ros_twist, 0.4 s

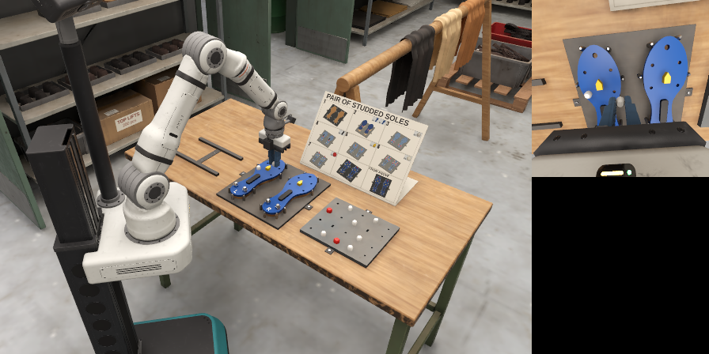R 490 278 84, 1 0 -100, 64 -77 0, 15. Base. Camera 228 -1059 1022, 14 79 -59, 99 -17 0

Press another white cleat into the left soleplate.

twist: {linear: {x: -0.017, y: 0.017, z: -0.021}, angular: {x: 0.00, y: 0.00, z: 0.00}}
gripper: {position: 0.000}
cmd_vel: {linear: {x: 0.000, y: 0.000}, angular: {z: 0.000}}
